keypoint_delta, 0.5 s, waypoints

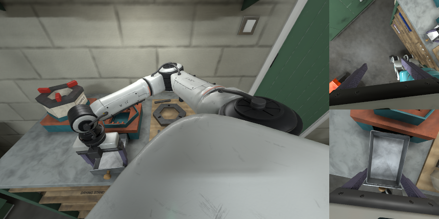R -219 499 238, 0 100 0, 99 0 11, 110. L -391 96 -228, 0 100 0, 47 0 88, 128. Base. Head -62 41. Camera 1351, 0 66 75, 100 0 0

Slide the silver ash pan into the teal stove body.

R506499506510500502492499499 L500500500 B500500500
